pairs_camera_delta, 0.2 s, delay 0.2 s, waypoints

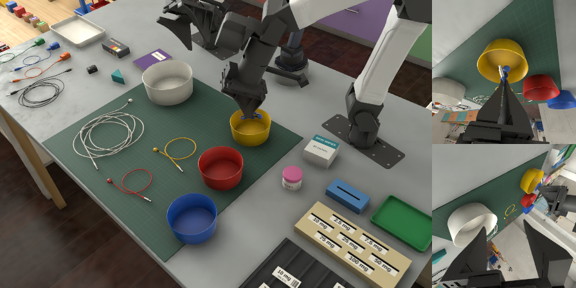R -47 -276 1064, 5 100 -8, 64 -10 -76, 75. L 79 -73 932, -33 68 66, 3 70 -71, 4. Camera 689, -7 -70 -71

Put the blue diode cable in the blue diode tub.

L: position x=-36 y=+26 z=-74 rotation rx=-0.5 ry=-5.1 rz=-1.1 grip=-4
